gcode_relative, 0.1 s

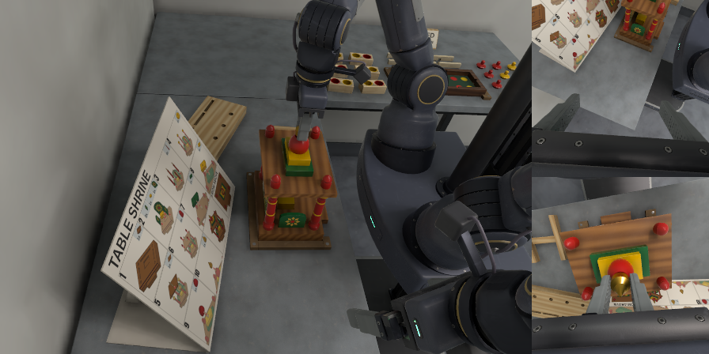R 365 -19 1060, 0 0 -100, 7 100 0, 25. L 314 402 1145, 17 -50 -85, -95 -32 0, 110. Base. Camera 532 621 1587, -11 -69 -72, -99 6 10

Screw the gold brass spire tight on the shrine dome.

T1 G91 G1 X0.1 Y0.1 Z0.4 A0.0 B0.0 C-11.9 S0.2
